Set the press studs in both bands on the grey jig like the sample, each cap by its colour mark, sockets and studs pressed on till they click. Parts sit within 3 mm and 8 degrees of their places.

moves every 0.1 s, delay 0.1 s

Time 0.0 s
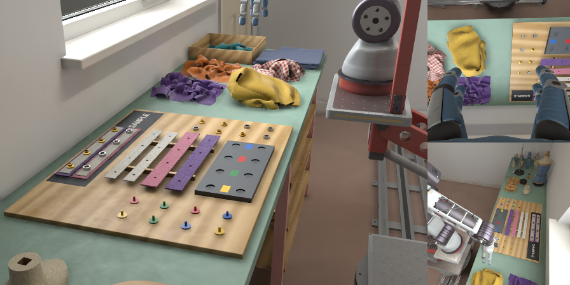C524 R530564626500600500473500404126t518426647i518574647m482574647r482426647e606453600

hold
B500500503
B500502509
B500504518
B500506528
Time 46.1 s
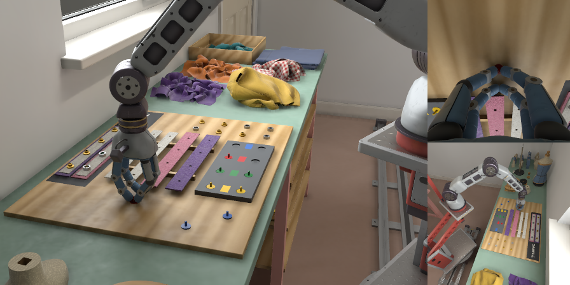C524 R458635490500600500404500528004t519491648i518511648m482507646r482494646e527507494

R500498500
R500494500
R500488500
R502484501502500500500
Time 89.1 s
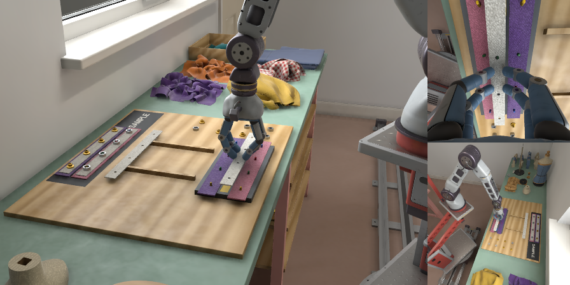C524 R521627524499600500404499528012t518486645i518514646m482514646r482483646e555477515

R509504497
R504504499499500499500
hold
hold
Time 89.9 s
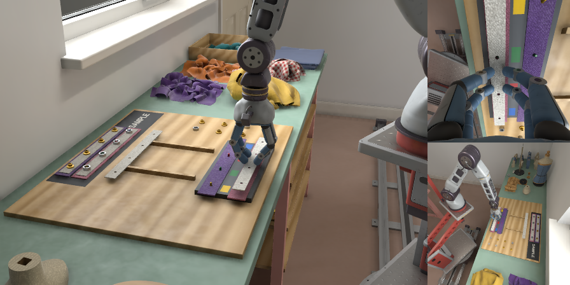C524 R523630523500600499404500528012t518486645i518514646m482514646r482483646e553478516

R500506500m500487494
R500506499t500505498i500491496m500491496r500510496
R500505500t500498500i500500499m500500499r500502499
Rt500493501i500507501m500507501r500496501
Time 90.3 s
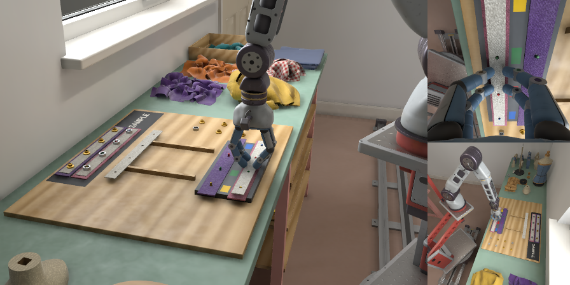C524 R523632523500600499404500528013t518485645i518514645m482514645r482483646e551480516

R500501500t500492501i500508501m500508501r500495500
Rt500494501r500495501
hold
R500499500m500501500
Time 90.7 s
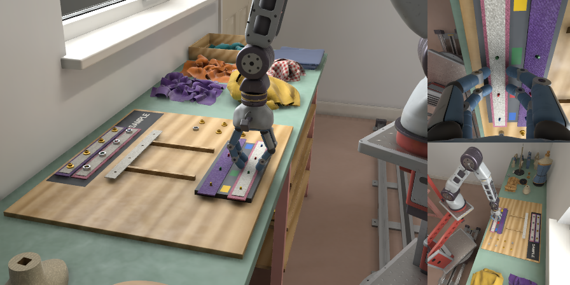C524 R523632523500600500404500528028t518478646i518522646m482522646r482478647e551480516

R500496500
R500493500
R497491501
R491491503
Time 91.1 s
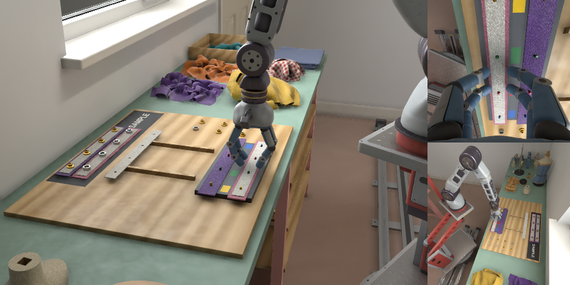C524 R522629524500600500404500528028t518478647i518522646m482522646r482478647e553478516

R481493506
R470496508
R459499511501500500500
R452500514
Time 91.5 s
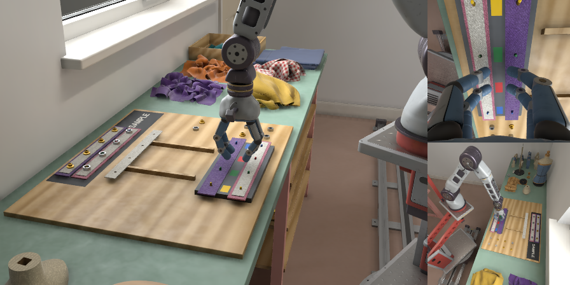C524 R510628527500600500404500527028t518478647i518522646m482522646r482478647e551480516

R449500515
R448500515
R448500515
R448500515
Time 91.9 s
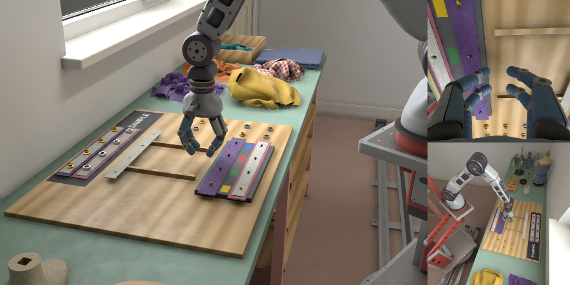C524 R485628534500600500404500527028t518478647i518522646m482522646r482478647e542489519

R449500514
R449500514
R450500514
R453501514
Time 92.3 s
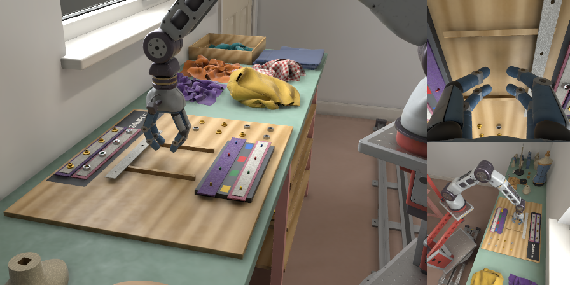C524 R465627540500600500404500527028t518478647i518522646m482522646r482478647e533502522

R460501512
R469501509
R479501506
R488502503
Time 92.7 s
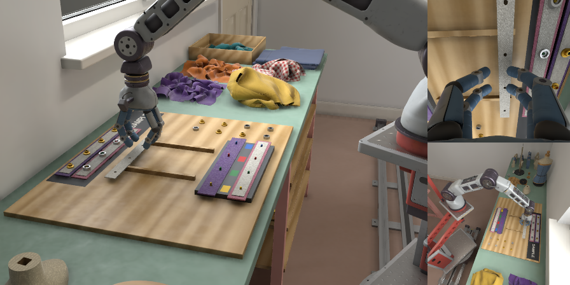C524 R451628544500600500404500527028t518478647i518522646m482522646r482478647e527513523

R495502501
R498501500
hold
R500500500
R500501500
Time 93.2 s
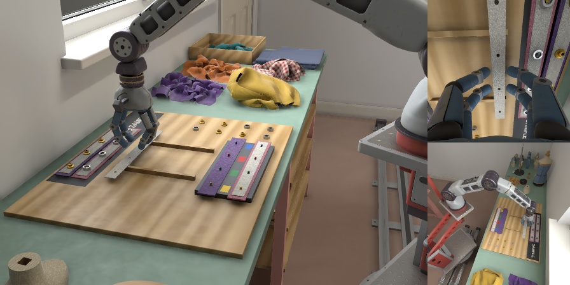C524 R450628544500600500404500527028t518478647i518522646m482522646r482478647e527515524

R500506500
R500511500
R500511500
R500509500t500502500i500499500m500499500r500502500
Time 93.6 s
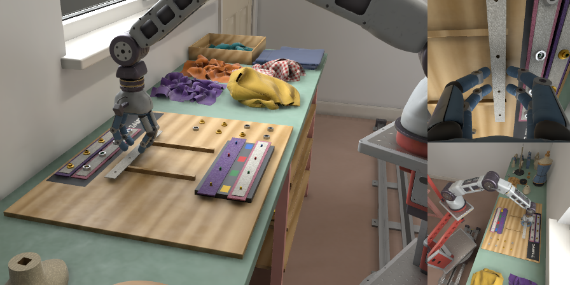C524 R450632544500600500404500527028t518478647i518522646m482522646r482478647e526517524

R500505500t500505500i500496500m500495500r500505500
R500503500r500505500
Rt500505500i500496500m500495500r500505500
Rt501500500i500496500m500501500r500501500
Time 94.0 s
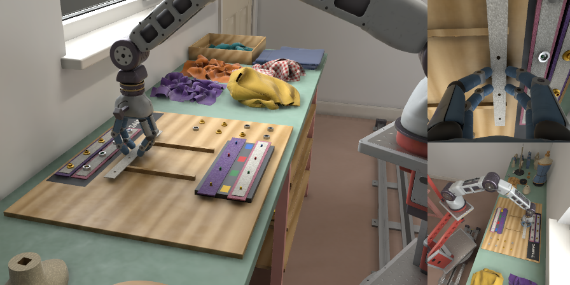C524 R450633544500600500404500527020t519482647i518518647m482519647r482482647e525518524

Rt500504498i500495498m500494498r500506497
Rt500506497i500492497m500491496r500510496
Rt500506498i500493497m500491497r500509497
R500501500t500504499i500493498m500493498r500508498
Rt500503499i500493497m500491497r500510497
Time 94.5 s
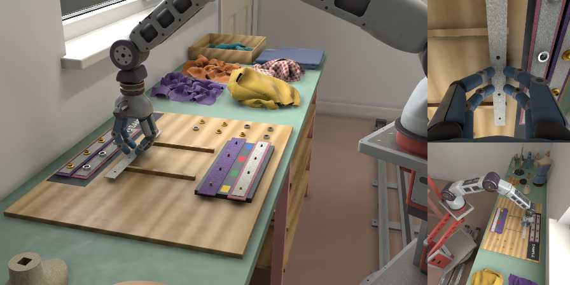C524 R450633544500600500404500527013t519487645i518516645m482515646r482484646e525518524

R500500500t500504499i500491497m500490497r500511496
R500497500t500505498i500490496m500489496r500512495
R501492500t500506498i500489496m500488495r500514495
R502488500t500507497i500488495m500486494r500515494
R507486498i500487495r500516494
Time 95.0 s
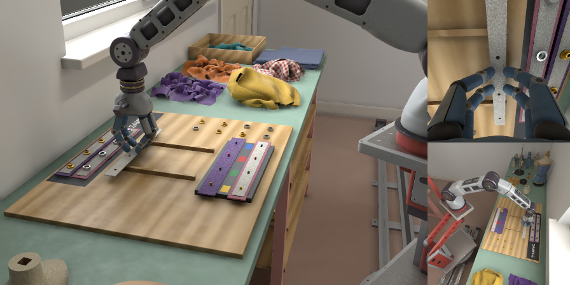C524 R450630544500600500404500527013t519487645i518515645m482515646r482484646e526515524

R518488495
R530491491
R541496488
R548499486
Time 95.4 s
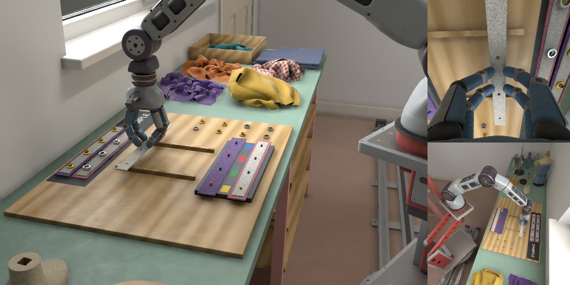C524 R465627540499600500404499527013t519487645i518515645m482515646r482484646e532503522

R550500486
R549500486
R549500486
R548500486
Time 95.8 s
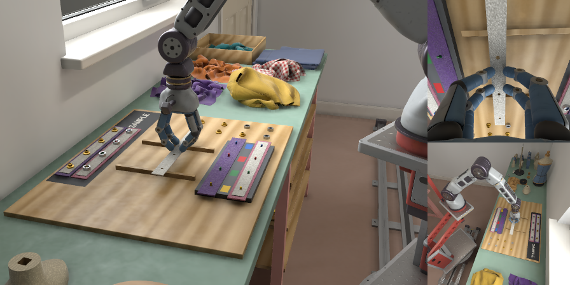C524 R484627535499600500404499527013t519487645i518515645m482515646r482484646e541490519

R547500486
R542500488
R535501490
R525502493
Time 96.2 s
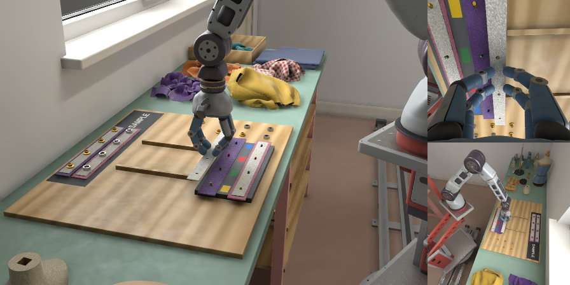C524 R504627529499600500404499528013t519487645i518515645m482515646r482484646e548482517

R515504496
R507505498
hold
hold
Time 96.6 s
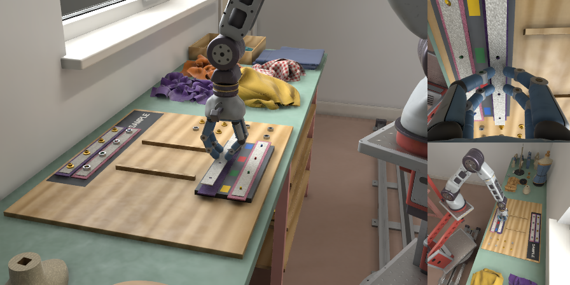C524 R507628528500600500404500528013t519487645i518515645m482515646r482484646e549482517

R500500500
hold
R500501500
R500504500
R500506500
R500506501
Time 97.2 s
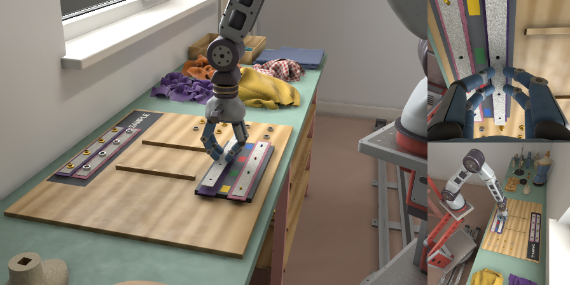C524 R507630528500600500404500528013t519487645i518515645m482515646r482484646e548483517

R500505501t500506497i500488495m500487495r500514494
R500505500t500501499i500495498m500494498r500507497
R500505500t500495501i500503501m500503500r500498500
Rt500492502i500506502m500506501r500494501
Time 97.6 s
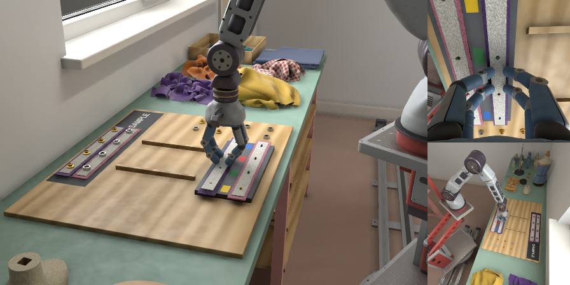C524 R507632528500600500404500528013t519486645i518515645m482515646r482484646e547484518

Rt500492502i500508502m500507501
Ri500505501
Rr500498500
R500498499m500501500
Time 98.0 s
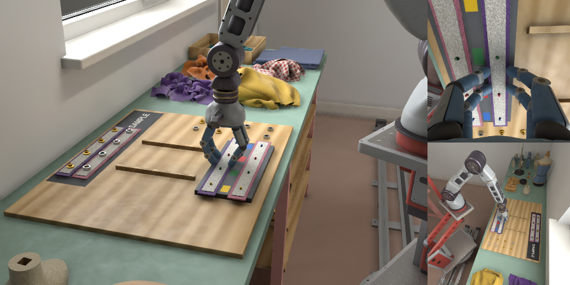C524 R507632528500600500404500528028t519478647i518522647m482522646r482479647e546485518

R500495499r500499500
R500491500
R500486501
R500486500
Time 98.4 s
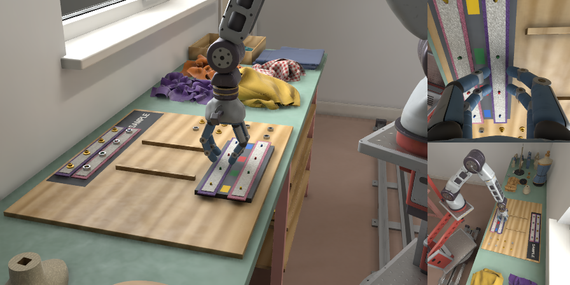C524 R507628528500600500404500528028t519478647i518522647m482522646r482478647e549482517

R500493500
hold
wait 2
Rt500498501i500502501m500502501r500498501
Rt500487503i500513503m500513503r500487503
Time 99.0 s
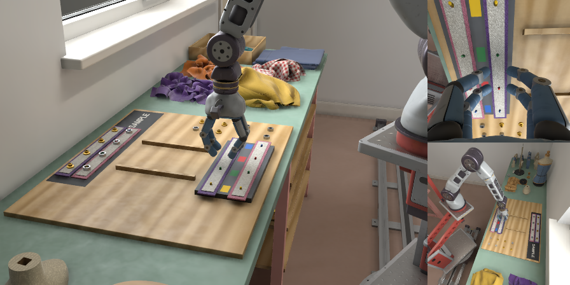C524 R507627528500600500404500528030t519477648i518523647m482523647r482477647e550481517

Rt500469504i500532504m500532504r500468504
Rt500460501i500544500m500544500r500456500
Rt500464497i500540496m500540497r500460496
Rt500476495r500475495
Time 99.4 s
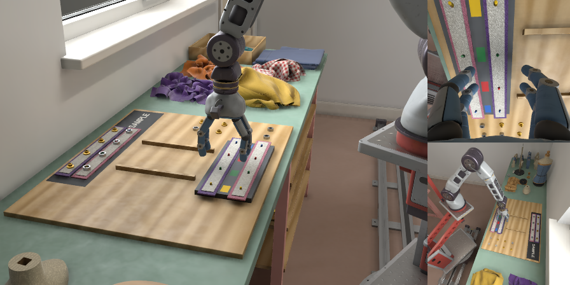C524 R507627528500600500404500528118t519434649i518567649m482568649r482433649e550481517

hold
Ri500504499
hold
Rt500502500i500499500m500500499r500501500
